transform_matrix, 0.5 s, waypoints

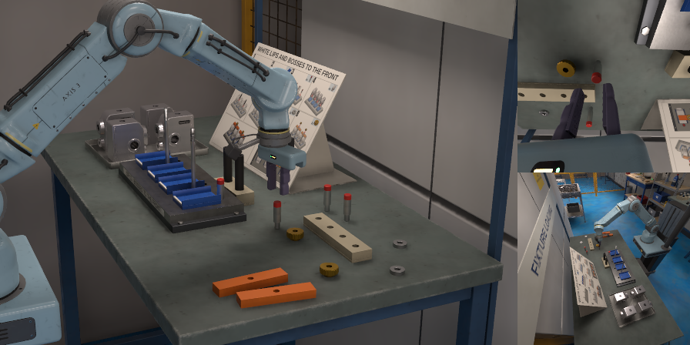R 657 36 95, 0 0 -100, -26 97 0, 28. Base. Camera -53 -1456 707, 39 86 -33, 91 -41 0
matrix: -0.967 -0.256 0.005 0.657 -0.256 0.967 0.001 0.036 -0.005 0.000 -1.000 0.095; gripper: 0.028
base: 0.000 0.000 0.000

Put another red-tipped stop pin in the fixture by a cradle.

matrix: -0.967 -0.255 0.005 0.658 -0.255 0.967 0.000 0.035 -0.005 -0.001 -1.000 0.067
